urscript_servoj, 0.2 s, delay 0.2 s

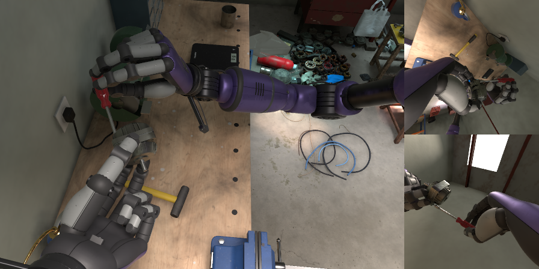R joints 15 32 -9 104 -1 30 30, 827 -330 478, 87 47 13, -22 15 96, 15, tips 27 58 218, 42 99 219, 12 100 219, -18 75 98, -39 74 88. L joints 59 10 -39 83 95 -83 125, 732 -160 456, -30 -94 15, -7 18 98, 70, tips 26 -32 218, 42 -130 220, 10 -126 219, -18 -75 98, -39 -73 89. Torso joints 617. Camera 588 148 981, 2 -58 -81, -100 -8 3
servoj([0.2636, 0.5604, -0.1541, 1.8136, -0.0107, 0.5235, 0.5322]) # right
rq_move(232) # right
set_thumb([0.027, 0.058, 0.218]) # right
set_index([0.042, 0.099, 0.219]) # right
set_middle([0.012, 0.100, 0.219]) # right
set_ring([-0.018, 0.075, 0.098]) # right
set_little([-0.039, 0.074, 0.088]) # right
servoj([1.0313, 0.1714, -0.6736, 1.4407, 1.6562, -1.4411, 2.1814]) # left
rq_move(149) # left
set_thumb([0.026, -0.032, 0.218]) # left
set_index([0.042, -0.130, 0.220]) # left
set_middle([0.010, -0.126, 0.219]) # left
set_ring([-0.018, -0.075, 0.098]) # left
set_little([-0.039, -0.073, 0.089]) # left
set_torso([0.617])

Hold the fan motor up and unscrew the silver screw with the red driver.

servoj([0.3435, 0.4119, -0.1511, 1.5687, 0.0056, 0.9075, 0.4710]) # right
rq_move(255) # right
set_thumb([0.035, 0.104, 0.199]) # right
set_index([0.037, 0.076, 0.210]) # right
set_middle([0.010, 0.081, 0.210]) # right
set_ring([-0.018, 0.076, 0.098]) # right
set_little([-0.038, 0.073, 0.089]) # right
servoj([0.9731, 0.0636, -0.5643, 1.1528, 1.9432, -1.5583, 2.1474]) # left
rq_move(171) # left
set_thumb([0.032, -0.082, 0.205]) # left
set_index([0.038, -0.102, 0.213]) # left
set_middle([0.010, -0.105, 0.212]) # left
set_ring([-0.018, -0.076, 0.098]) # left
set_little([-0.038, -0.072, 0.089]) # left
